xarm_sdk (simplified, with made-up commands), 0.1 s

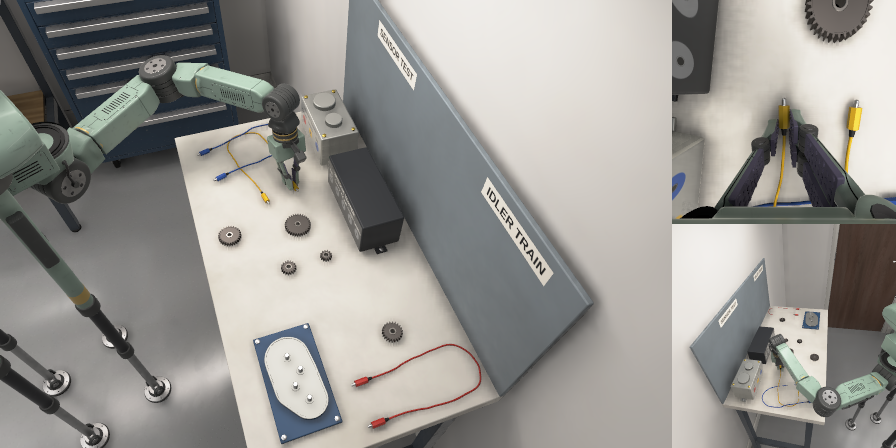R 690 -304 20, -4 -14 -99, -97 23 1, 13. Base. Camera 101 -1002 1073, 44 39 -81, 70 -71 4
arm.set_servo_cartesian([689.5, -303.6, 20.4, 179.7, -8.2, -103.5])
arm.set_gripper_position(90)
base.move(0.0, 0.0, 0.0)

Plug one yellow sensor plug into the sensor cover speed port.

arm.set_servo_cartesian([690.5, -303.4, 26.4, 180.8, -8.2, -102.7])
arm.set_gripper_position(0)
